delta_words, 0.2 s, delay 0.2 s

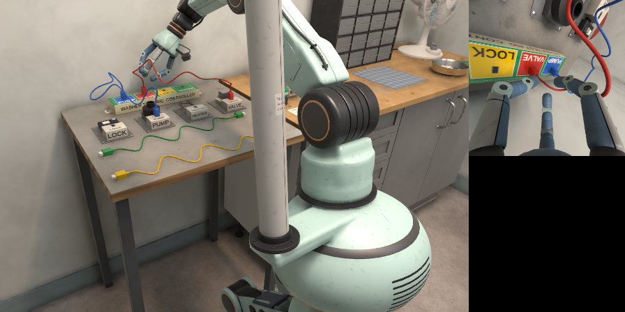R -269 404 1175, -57 76 -31, -70 -65 -31, 28, tips 0 -23 147, 18 11 147, -18 11 146. Base. Camera 1317, 1 52 86, 100 -3 0

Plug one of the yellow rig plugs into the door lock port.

R right 9 up 23 near 53 tipnear 24 cw 27 tipright 5 close 3t500503499i500500500m501500500
